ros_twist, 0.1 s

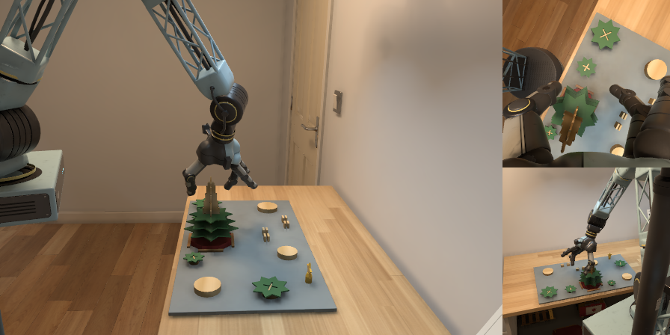R 562 0 149, -5 43 -90, 99 11 0, 88, tips 0 -57 176, 30 124 157, 0 54 178, -30 122 159. Camera 265 -1040 529, 36 89 -29, 93 -37 3

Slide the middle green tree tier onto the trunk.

twist: {linear: {x: 0.043, y: 0.208, z: -0.004}, angular: {x: -0.01, y: 0.02, z: 0.15}}
gripper: {position: 0.087}
thumb: {thumb_x: 0.000, thumb_y: 0.000, thumb_z: 0.000}
index: {index_x: 0.000, index_y: 0.000, index_z: 0.000}
middle: {middle_x: 0.000, middle_y: 0.000, middle_z: 0.000}
ring: {ring_x: 0.000, ring_y: 0.000, ring_z: 0.000}
